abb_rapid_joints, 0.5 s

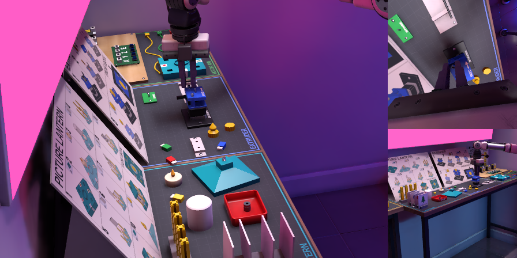R joints 48 87 -84 102 88 -97 145, 746 24 91, 1 0 -100, -100 1 -1, 13. Torso joints 585. Camera 614 1486 763, 8 -87 -48, -100 -5 -7
MoveAbsJ [48.1,87.2,-83.5,102.4,88.3,-96.8,144.7], vmax, fine, tool0;
g_MoveTo 12.8;
Set_torso [584.7];

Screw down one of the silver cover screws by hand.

MoveAbsJ [48.3,88.3,-84.0,102.3,89.6,-95.8,77.2], vmax, fine, tool0;
Set_torso [581.8];
